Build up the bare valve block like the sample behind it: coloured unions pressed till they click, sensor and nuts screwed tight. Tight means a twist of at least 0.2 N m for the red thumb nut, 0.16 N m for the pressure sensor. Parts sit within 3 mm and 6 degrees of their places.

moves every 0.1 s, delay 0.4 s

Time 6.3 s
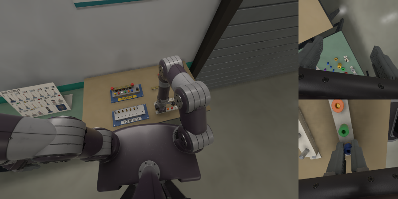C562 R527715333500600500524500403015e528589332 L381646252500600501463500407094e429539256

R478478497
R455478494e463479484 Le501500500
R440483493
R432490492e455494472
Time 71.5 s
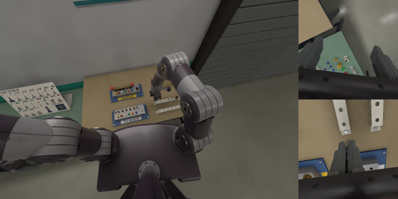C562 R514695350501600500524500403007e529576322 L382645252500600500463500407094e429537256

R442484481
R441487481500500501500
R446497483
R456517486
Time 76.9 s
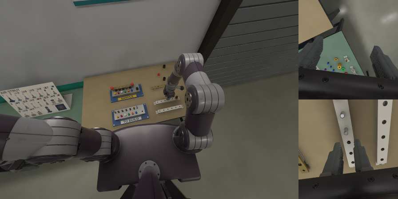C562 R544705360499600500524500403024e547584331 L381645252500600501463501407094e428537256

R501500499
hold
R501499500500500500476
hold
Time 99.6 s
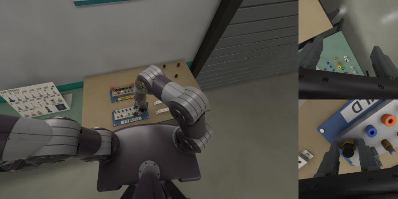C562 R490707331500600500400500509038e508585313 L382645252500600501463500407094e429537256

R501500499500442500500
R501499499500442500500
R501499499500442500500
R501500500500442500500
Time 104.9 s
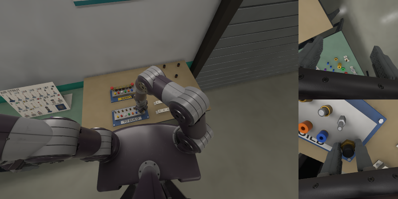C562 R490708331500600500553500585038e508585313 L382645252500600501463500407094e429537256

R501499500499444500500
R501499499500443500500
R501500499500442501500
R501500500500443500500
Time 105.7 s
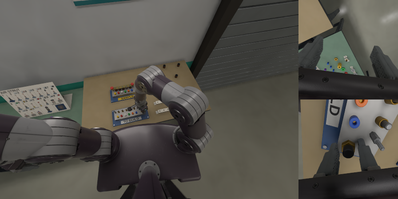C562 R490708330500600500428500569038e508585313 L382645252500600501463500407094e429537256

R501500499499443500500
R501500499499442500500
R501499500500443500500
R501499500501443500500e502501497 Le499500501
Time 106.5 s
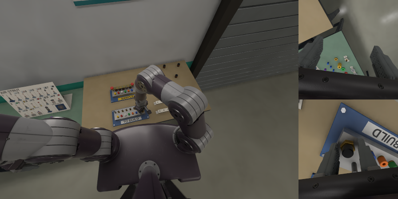C562 R490708330500600500447500415038e507585314 L382645252500600501463500407094e429537256

R501500500500442500500
R501499500500442500500
R501499500500443500500
R501499500500447501500
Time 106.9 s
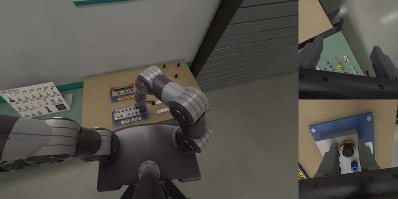C562 R490708331500600500533500406038e508585313 L382645252500600501463500407094e429537256

R501500500500467501500
hold
R501499499500499500500
hold
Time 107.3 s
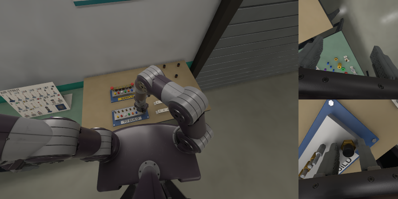C562 R490708330500600500594500467038e507585313 L382645252500600501463500407094e429537256

hold
R501500500
R501500500500501500462
R501499500500503500500
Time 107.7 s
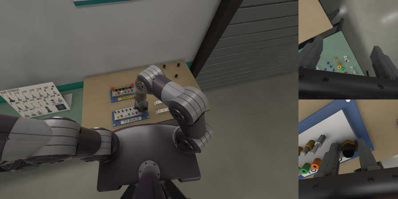C562 R490708330500600500600500495038e508585314 L382645252500600501463500407094e429537256

R500499500500513500500
R500499500500527500500
R500499500500540500500
R501499500500551500500
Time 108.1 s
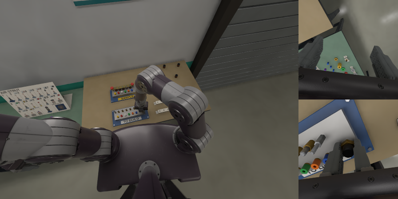C562 R490708330500600500600500494024e507585314 L382645252500600501463500407094e429537256

R501499500500556500500
R501499500500557500500e502501497 Le500500499
R501499500500558500500
R501499500500558500500
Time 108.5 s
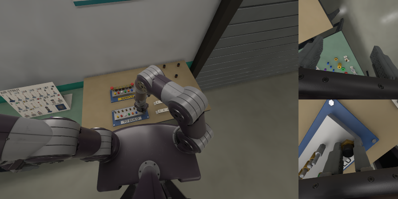C562 R490708330500600500586500448024e507585314 L382645252500600501463500407094e429537256

R501499500500557500500
R501499499500558500500
R501499499500558500500
R501499499500558500500
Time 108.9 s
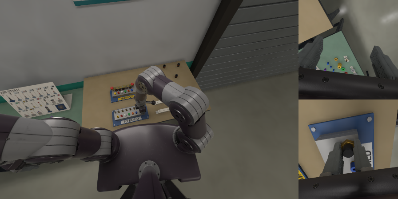C562 R490708331500600500514500401024e508585313 L382645252500600501463501407094e429537256

R501499499500558500500
R501499499500557500500
R501499499500557500500
R501499499500558500500
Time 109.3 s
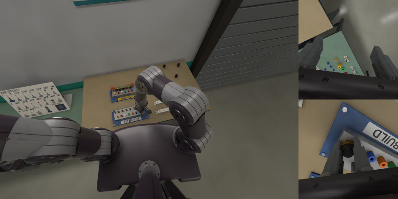C562 R490708330500600500432500427024e508585313 L382645252500600500463500407094e429537256

R500499499500558500500
R500499499500558500500
R500499499500558500500
R500499499500558500500
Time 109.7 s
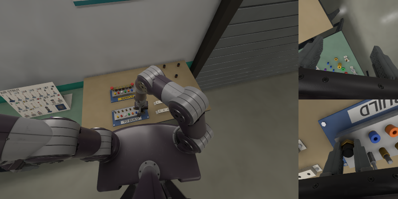C562 R490708331500600500400500506024e508585313 L382645252500600500463500407094e429537256

R500499499500558500500
R500499499500558500500
R500499499500557500500
R500499499500557500500
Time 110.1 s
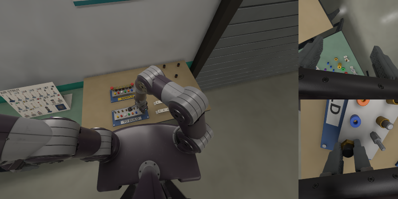C562 R490708331500600500442500582024e507585313 L381645252500600500463500407094e428537256

R500499499500544500500
R500499500500521500500
hold
hold
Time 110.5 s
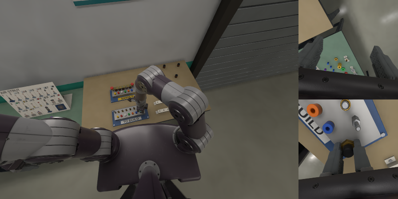C562 R490708330500600500517500599024e507585313 L381645252500600501463500407094e429537256

R500499500500498500514
R500499500500493500500
R500499499500480500500
R501499499500466500500
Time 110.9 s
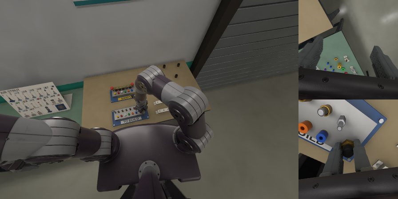C562 R490708331500600500554500584024e507585314 L382645252500600501463500407094e429537256

R501500500500454500500
R501500500500446500500
R501499500500443500500
R501499500499443500500e503501498 Le499500501
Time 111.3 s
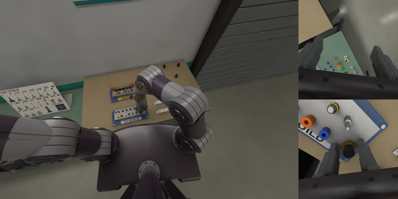C562 R490708330500600500535500594038e508585313 L382645252500600501463500407094e429537256

R501500500499442500500
R501500500500443501500
R501499499500442501500
R501499500500442500500
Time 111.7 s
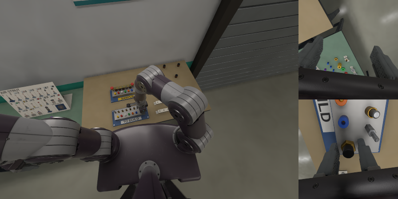C562 R490708330501600500454500589038e507585313 L382645252500600501463500407094e429537256

R501500500500442500500
R501500500500442500500
R501499500500443500500
R501499499500442500500
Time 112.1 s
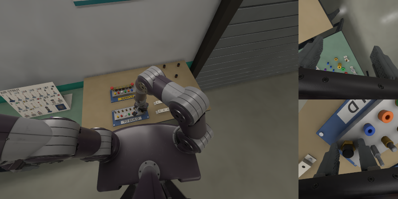C562 R490708330500600500402500521038e508585313 L382645252500600501463500407094e429537256

R501500499500442500500
R501500500500443500500
R501500500500443500500
R501499499500442500500
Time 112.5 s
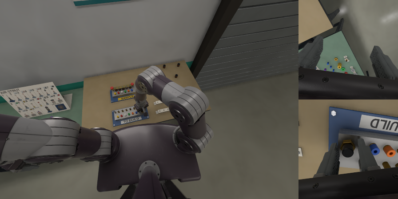C562 R490708331500600500423500437038e508585313 L382645252500600501463500407094e429537256

R501499499500442500500
R501499500500442500500
R501500500500442500500
R501500500500443500500
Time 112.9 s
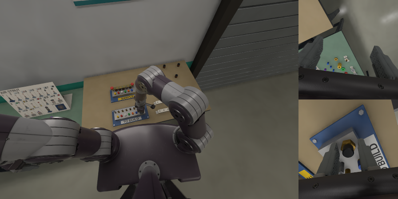C562 R490708331500600500500500400038e508585313 L382645252500600501463500407094e429537256

R501499500500443500500
R501499500500447501500
R501500500500467501500
hold
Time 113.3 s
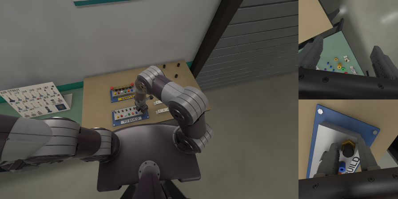C562 R490708330500600500578500438038e508585313 L382645252500600501463500407094e429537256

hold
R501499499500500500500
R501499499500500500462
R501499500500502500500
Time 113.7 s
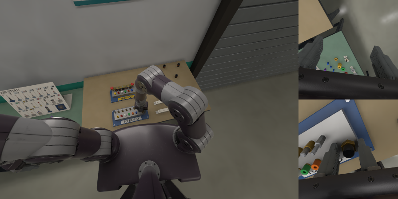C562 R490708331500600500600500495038e508585314 L382645252500600501463500407094e429537256

R500499500500507500500
R500499500501520500500
R500499500501534500500
R501499500500546500500
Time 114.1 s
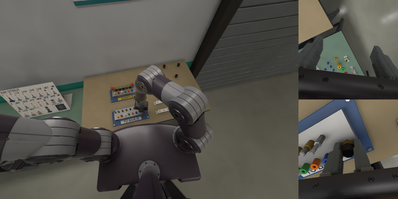C562 R490708330500600500600500495024e508585314 L382645252500600501463500407094e429537256

R501499500500554500500
R501499500500557500500
R501499500500558500500
R501499500500558500500
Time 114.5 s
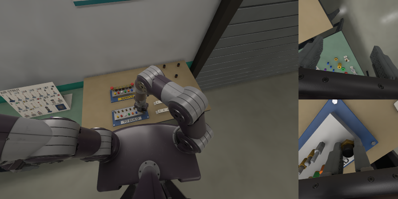C562 R490708330500600500590500457024e507585313 L382645252500600501463500407094e429537256

R501499500500558500500
R501499500500558500500
R501499499500557500500
R501499499500557500500e502501497 Le499500501
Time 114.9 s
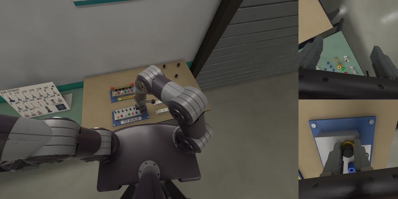C562 R490708331500600500526500403024e507585314 L382645252500600501463500407094e429537256

R501500499500557500500
R501500499500558500500
R501500499500558500500
R501500499500558500500
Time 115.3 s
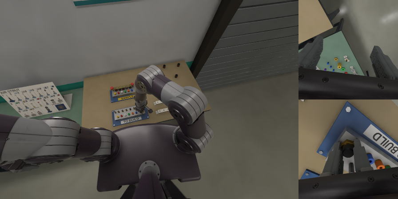C562 R490708331500600500441500420024e507585314 L382645252500600500463500407094e429537256

R501500499500557500500
R500500499500558500500
R500500499500558500500
R500500499500557500500
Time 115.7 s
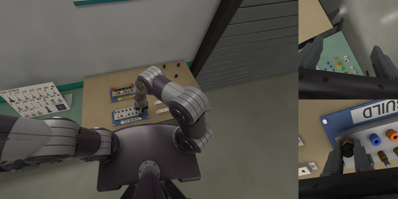C562 R490708331500600500400500495024e508586313 L382645252500600501463500407094e429537256

R500500499500558500500
R500500499500557500500
R500500499500557500500
R500500499500557500500
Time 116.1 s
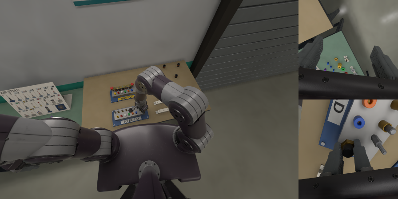C562 R490708331500600500426500567024e507586313 L381645252500600501463500407094e428537256

R500500499500554500500
R500500500500533500500
hold
hold
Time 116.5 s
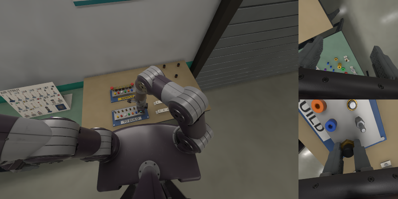C562 R490708331500600500516500599024e507586313 L381645252500600501463500407094e428537256

R500500500500500500500
hold
hold
R501500500500500500500
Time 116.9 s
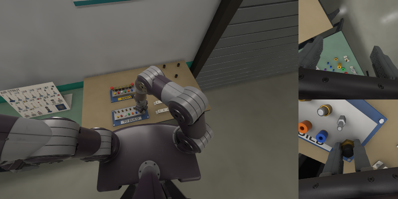C562 R490708331500600500554500584024e507586314 L382645252500600501463501407094e428537256

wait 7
R501500500500500500514
R500500500500498500500
R500500500500492500500
R500499500500479500500
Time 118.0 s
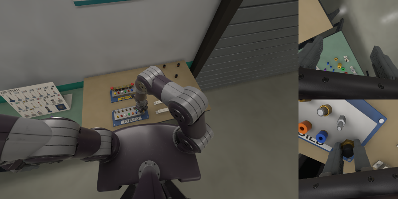C562 R490708331500600500554500584024e508586314 L382645252500600501463501407094e429537256

R501499500500466500500
R501499499500454500500
R501499499500446500500
R501499500500443500500
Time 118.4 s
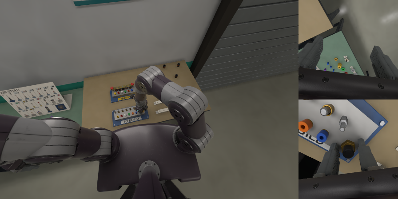C562 R490708331500600500550500587038e507586313 L382645252500600501463500407094e429537256

R501500500499442500500
R501500500499442500500
R501499500500443501500
R501499500500442501500
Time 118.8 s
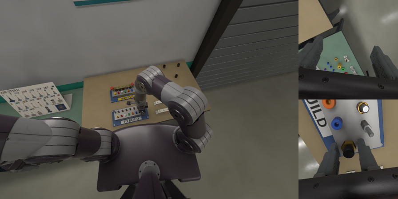C562 R490708330501600501475500597038e507585313 L382645252500600501463500407094e429537256

R501500499500442500500
R501500499500442500500
R501499500500442500500
R501499500500443500500
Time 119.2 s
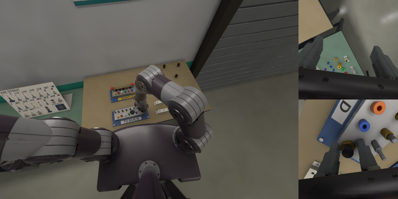C562 R490708331500600500409500542038e507585314 L382645252500600501463500407094e429537256

R501499500500442500500
R501499499500442500500
R501500499500443500500
R501500500500443500500
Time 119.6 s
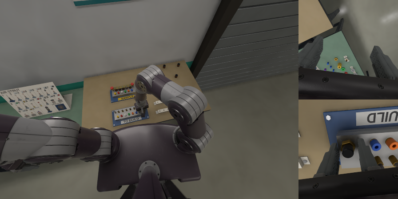C562 R490708331500600500406500466038e507585314 L382645252500600501463500407094e429537256

R501499500500442500500
R501499500500442500500
R501499500500442500500
R501499500500442500500
